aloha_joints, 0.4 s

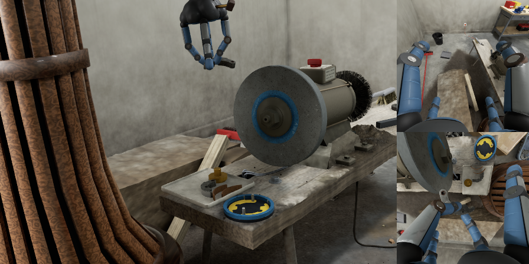R joints -77 -56 44 135 31 -89 -60, 337 -327 378, 6 -5 -100, -29 95 -7, 12, tips 0 -17 179, 129 0 171, -8 14 177, -115 0 177. L joints 80 31 -74 134 57 -75 128, 641 195 726, 66 -56 -50, -13 -74 66, 195, tips 0 110 179, 110 0 179, 0 -110 179, -110 0 179. Torso joints 417. Base. Camera -843 -719 510, 90 34 -27, 33 -94 -9
[1.403, 0.535, -1.294, 2.337, 1.003, -1.314, 2.239, 1.00, 0.000, 0.110, 0.179, 0.110, 0.000, 0.179, 0.000, -0.110, 0.179, -0.110, 0.000, 0.179, -1.342, -0.978, 0.776, 2.364, 0.539, -1.557, -1.043, 0.06, 0.000, -0.017, 0.179, 0.129, 0.000, 0.171, -0.008, 0.014, 0.177, -0.115, 0.000, 0.177, 0.417, 0.000, 0.000, 0.000]

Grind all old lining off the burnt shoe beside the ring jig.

[1.402, 0.535, -1.295, 2.337, 1.001, -1.314, 2.240, 1.00, 0.000, 0.110, 0.179, 0.110, 0.000, 0.179, 0.000, -0.110, 0.179, -0.110, 0.000, 0.179, -1.303, -0.985, 0.751, 2.385, 0.512, -1.528, -1.100, 0.00, 0.001, 0.000, 0.169, 0.129, 0.000, 0.171, -0.002, -0.009, 0.163, -0.115, 0.000, 0.177, 0.417, 0.000, 0.000, 0.001]
